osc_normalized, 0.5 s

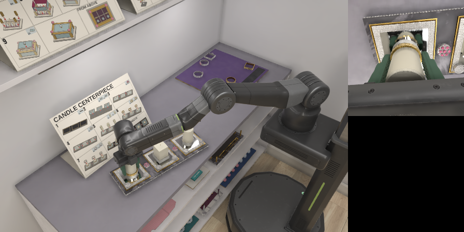R 502 631 55, 0 0 -100, -24 -97 0, 54. Base. Camera -153 1124 1107, 47 -56 -68, -77 -64 -1

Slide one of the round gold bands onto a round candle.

[-0.001, 0.003, 0.005, 0.000, 0.000, 0.000, -0.19, 0.000, 0.000, 0.000]
